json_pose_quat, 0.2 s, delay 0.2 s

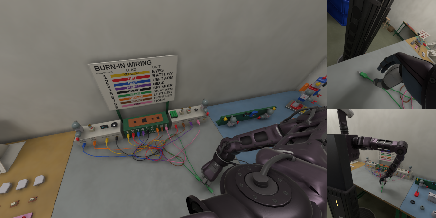R 152 -304 76, -11 -2 -99, -13 99 0, 23, tips 13 21 104, 20 57 105, 5 57 105, -8 33 56, -18 32 50. Base. Head -28 46. Camera 120 -42 714, 61 -33 -72, -47 -88 0
{"arm": {"position": [0.152, -0.304, 0.076], "rotation": [0.054, 0.066, -0.996, 0.005], "gripper": 0.023, "thumb": [0.013, 0.021, 0.104], "index": [0.020, 0.057, 0.105], "middle": [0.005, 0.057, 0.105], "ring": [-0.008, 0.033, 0.056], "little": [-0.018, 0.032, 0.050]}, "base": [0.000, 0.000, 0.000], "head": [-0.495, 0.804]}

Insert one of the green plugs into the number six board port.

{"arm": {"position": [0.129, -0.303, 0.025], "rotation": [0.049, 0.075, -0.996, 0.006], "gripper": 0.026, "index": [0.020, 0.059, 0.105], "middle": [0.005, 0.059, 0.105]}, "base": [0.000, 0.000, -0.001]}
